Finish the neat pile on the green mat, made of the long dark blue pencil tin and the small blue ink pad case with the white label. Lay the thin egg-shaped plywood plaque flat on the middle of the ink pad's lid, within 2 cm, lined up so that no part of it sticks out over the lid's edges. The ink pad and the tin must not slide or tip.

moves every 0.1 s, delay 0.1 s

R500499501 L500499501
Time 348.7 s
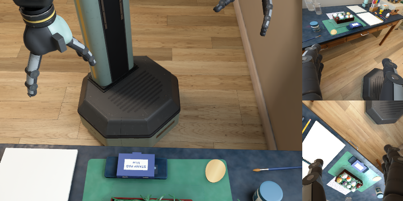C553 R446620366500600500570500572126t500425645i523574647m500574647r477574647e381526393 L565630430447549431419495558126t500576645i523426647m500426647r477426647e591615549

R499497501 L500498501
R499493501e500494499 L499493501e500494499
R499487501e501488499 L499487501e500487500
R500482501e501482499 L500481501e500482500
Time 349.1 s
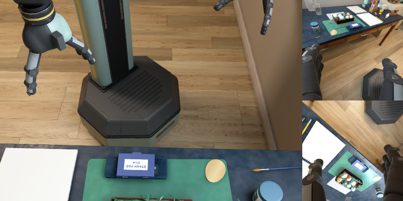C553 R446617366499600500570500572126t500425645i523574647m500574647r477574647e381523394 L565627429447549431419495558126t500576645i523426647m500426647r477426647e591612549

R500477501e501480500 L500478501e501481499
R500474501e500479501 L500475501e501479498
R499478502e500480500 L499478502e500480499
R499478501e501479499 L500477501e500479499
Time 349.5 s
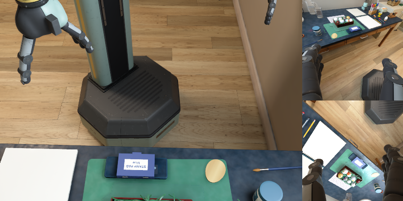C553 R446607366499600500570500572126t500425645i523574647m500574647r477574647e381514394 L565617430447549431419495558126t500576645i523426647m500426647r477426647e592603549

R500479501e501479499 L500479501e500479499
R500478501e501479499 L500478501e500479499
R500478501e501480499 L499479501e500479499
R499480501e500481498 L499480501e500480499
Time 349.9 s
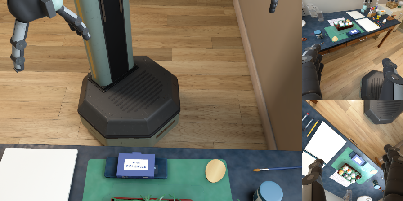C553 R446597366499600500570500572126t500425645i523574647m500574647r477574647e381504394 L565608430447549431419495558126t500576645i523426647m500426647r477426647e592593549

R499481502e501481498 L500481501e500481499
R500480501e501480499 L500479501e500480499
R500480501e501480499 L500479501e500480499
R499479501e500481499 L500480501e500480499
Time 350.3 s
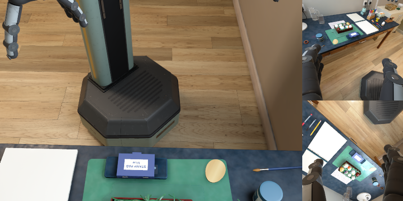C553 R446589366500600500570500572126t500425645i523574647m500574647r477574647e381496394 L565599430447549431419495558126t500576645i523426647m500426647r477426647e592585549

R499478502e500480499 L499479501e500480499
R500478501e501479499 L499478501e500479499
R500480501e501481498 L499480501e500480500
R499483501e501482497 L500483501e499481500
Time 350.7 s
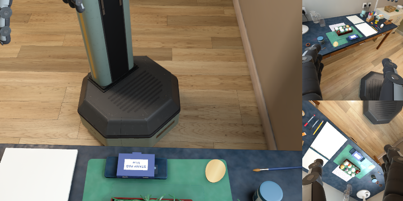C553 R446580366499600500570500572126t500425645i523574647m500574647r477574647e381487394 L565590429447549431419495558126t500576645i523426647m500426647r477426647e592576549

R499489501e501486497 L500489502e498485501
hold
hold
hold
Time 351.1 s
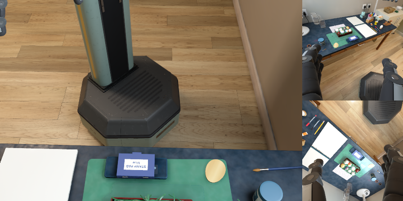C553 R446578366499600501570500572126t500425645i523574647m500574647r477574647e381483393 L565588430447549431419495558126t500576645i523426647m500426647r477426647e591572550

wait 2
Rt500492496i500497499m500497499r500497499
Rt500485492i500497500m500497500r500497500
Rt500482488i500497500m500497500r500497500
Ri500498500m500498500r500498500
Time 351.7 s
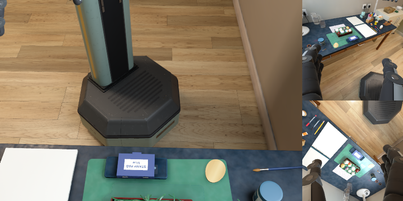C553 R446577366499600500570500572126t500416641i523571647m500571647r477571647e381483393 L565588430447549431419495558126t500576645i523426647m500426647r477426647e591572550

hold
hold
hold
hold
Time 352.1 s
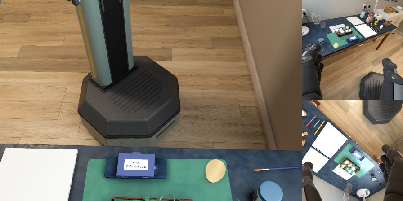C553 R446577366499600500570500572126t500406633i523569647m500569647r477569647e381483393 L565588430447549431419495558126t500576645i523426647m500426647r477426647e591572550

hold
hold
R500498502
R499498503
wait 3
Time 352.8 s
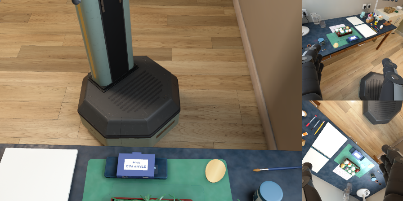C553 R446577366499600500570500572126t500406633i523569647m500569647r477569647e381483394 L565588430447549431419495558126t500576645i523426647m500426647r477426647e591572550

R500499501
R502501499500501499500
R505504496499503497500
R508508493499506495500
R512511490499508494500
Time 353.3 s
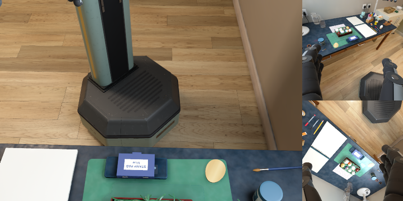C553 R448579364503600500573498568126t500406633i523569647m500569647r477569647e381486393 L565588430447549431419495558126t500576645i523426647m500426647r477426647e591572550

R516515486498510492500e498524488
R520520483498513490500e497529487
R523523480498516489500e499532486
R525525479498517489500e500534486
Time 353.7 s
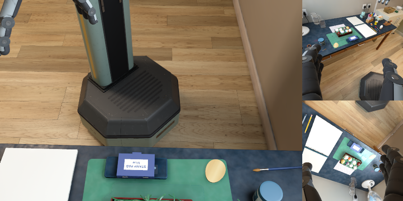C553 R456586358514599496582490556126t500406633i523569647m500569647r477569647e380497387 L565588430447549431419495558126t500576645i523426647m500426647r477426647e591572550

R528529478499520488500e502539485
R531533477500522487500e504543485
R533536478500523488500
R536539479500525488500
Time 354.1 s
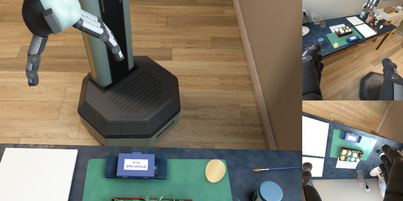C553 R469600347530595489592475528126t500406633i523569647m500569647r477569647e382515381 L565588430447549431419495558126t500576645i523426647m500426647r477426647e591572550

R537541483501526489500 L500499501
R538544486502527489500e520549487
R540547489502528490500e526547487
R541545493502527491500e531546489
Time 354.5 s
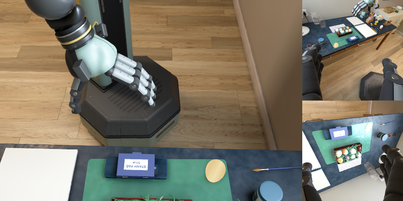C553 R485620339538590478591459490126t500406633i523569647m500569647r477569647e391536375 L565588429447549431419495558126t500576645i523426647m500426647r477426647e591572550

R541545499502526492500e534544491
R540544503501526493500e536543494
R541542508501525493500e540540496
R540538512500524494500e543537498
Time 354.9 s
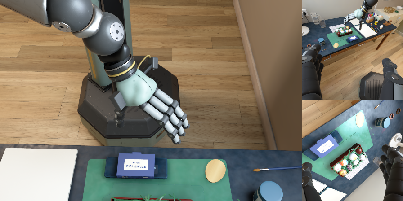C553 R503639338537587466575451455126t500406633i523569647m500569647r477569647e407555372 L565588429447549431419495558126t500576645i523426647m500426647r477426647e591572550

R537532514499522495500e543531499
R535529517498520495500e543528501
R532523517497518496500e541524503
R530520519497517496500e541521505
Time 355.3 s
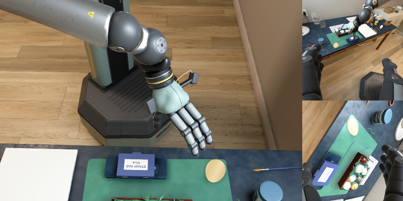C553 R519654343530584454553445435126t500406633i523569647m500569647r477569647e425567372 L565588430447549431419495558126t500576645i523426647m500426647r477426647e591572550

R528515518496515495500e539517506
R524510517495513496500e535513506
R520507516496511496500e531511506
R517505514496509496500e528508506
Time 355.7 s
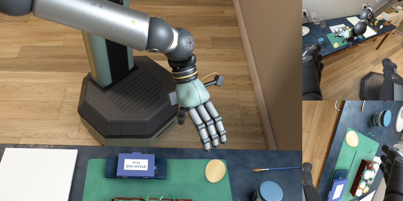C553 R531660351524579443534439429126t500406633i523569647m500569647r477569647e440573374 L565588430447549431419495558126t500576645i523426647m500426647r477426647e591572550

R513502510496507497500e523506506
R511501509497506498500e519505506
R508500507498504498500
R504499504
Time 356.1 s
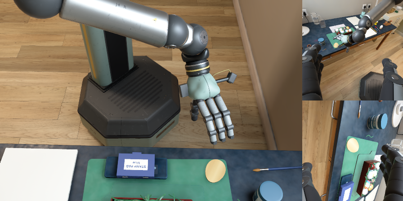C553 R536661355521575437524434429126t500406633i523569647m500569647r477569647e448575377 L565588430447549431419495558126t500576645i523426647m500426647r477426647e591572550

hold
hold
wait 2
R499500500
hold
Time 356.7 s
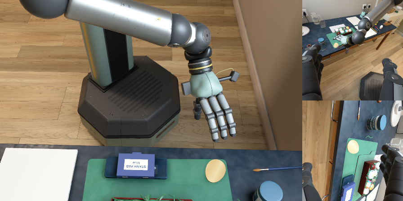C553 R537661355521575437523433429126t500406633i523569647m500569647r477569647e448575377 L565588430447549431419495558126t500576645i523426647m500426647r477426647e591572550

R499499500
R499499500
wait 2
R499505498
R498513495
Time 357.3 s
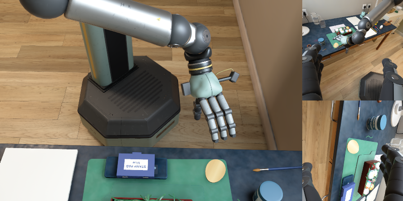C553 R537662355521575437523433429126t500406633i523569647m500569647r477569647e448575377 L565588430447549431419495558126t500576645i523426647m500426647r477426647e591572550

R498523492
R498531489
R498535488e518506507
R497535489e519507509
